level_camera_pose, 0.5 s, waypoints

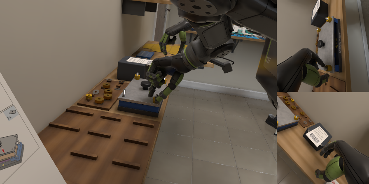R 165 215 1071, 0 100 0, -100 0 -6, 43, tips 15 18 125, 24 75 126, 6 76 125, -10 40 66, -22 39 60. L 73 262 673, -44 87 -20, 45 3 -89, 11, tips 15 -29 124, 15 -66 125, 6 -43 74, -10 -40 66, -21 -39 59. Base. Camera 327, 3 35 93, 100 -10 0
R541554518500600500400500494043t500500500i500500500m500500500r500500500l500500500 L518565418456587480545503411011t500500500i500500500m500500500r500500500l500500500 B500500500

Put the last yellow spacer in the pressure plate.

R541554518500600501400500495043t500499500i500501500 L496565416491598480595503469013t500502500i500499500m500500501r500500501l500499500 B501500500
